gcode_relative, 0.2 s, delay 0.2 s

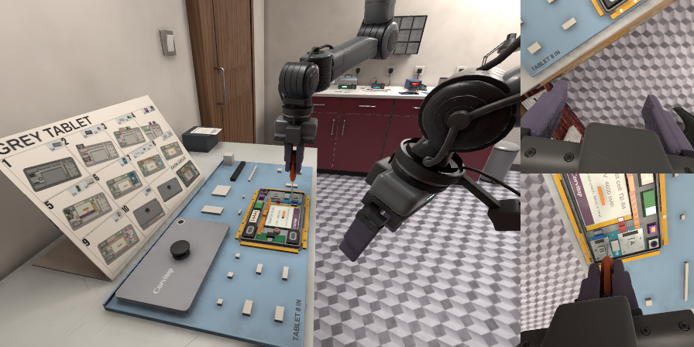R 215 -55 118, 0 0 -100, 98 -21 0, 16. L 109 214 138, 18 -21 -96, -77 -64 0, 94. Base. Camera 254 511 395, 7 -88 -47, -100 -8 -1

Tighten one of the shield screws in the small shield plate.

T1 G91 G1 X-0.2 Y-0.4 Z-1.1 A0.2 B-0.1 C-17.7 S14.1
